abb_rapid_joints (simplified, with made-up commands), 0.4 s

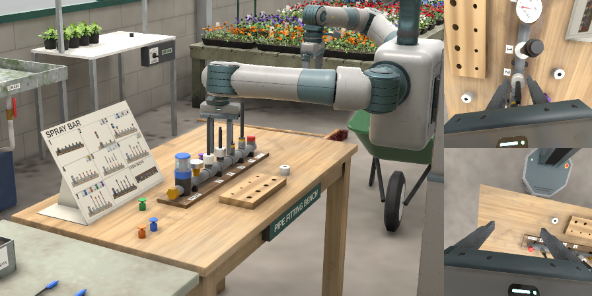R joints 106 59 -86 130 -72 98 -107, 440 -282 268, 0 0 -100, 0 100 0, 128. L joints 93 20 -102 88 93 -79 -10, 645 58 94, 0 0 -100, 97 22 0, 48. Torso joints 686. Base. Camera -354 2110 842, 41 -86 -31, -90 -44 0
T_ROB_R: MoveAbsJ [106.3,59.0,-86.3,130.4,-72.2,97.8,-107.1], v10, fine, tool0;
T_ROB_R: g_MoveTo 128.0;
T_ROB_L: MoveAbsJ [93.2,19.5,-102.2,87.7,93.4,-78.9,-9.6], v10, fine, tool0;
T_ROB_L: g_MoveTo 47.7;
Set_torso [686.0];
Set_base [0.0,0.0,0.0];

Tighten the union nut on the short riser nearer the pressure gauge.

T_ROB_R: MoveAbsJ [105.7,59.1,-86.5,130.7,-72.8,97.4,-106.9], v10, fine, tool0;
T_ROB_L: MoveAbsJ [93.6,19.3,-103.7,87.7,93.9,-77.6,51.2], v20, fine, tool0;
Set_torso [691.7];
Set_base [-0.1,0.1,0.0];
